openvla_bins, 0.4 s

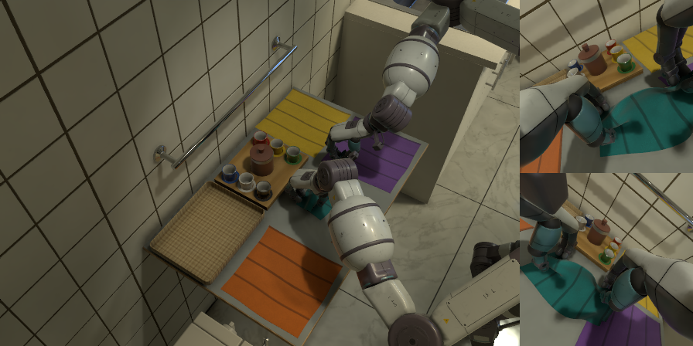R 259 -50 1576, 3 62 78, -89 -33 30, 1, tips 23 50 151, 29 71 153, 6 72 153. L 156 77 1540, 18 58 80, 84 33 -43, 46, tips 21 -25 153, 30 -91 155, 6 -92 154. Base. Camera 1278, -2 -63 -78

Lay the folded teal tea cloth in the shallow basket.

128 128 128 128 128 128 1 128 128 128 128 128 128 128 128 128 128 128 128 128 128 128 85 128 126 128 128 130 128 128 130 128 128 128 128
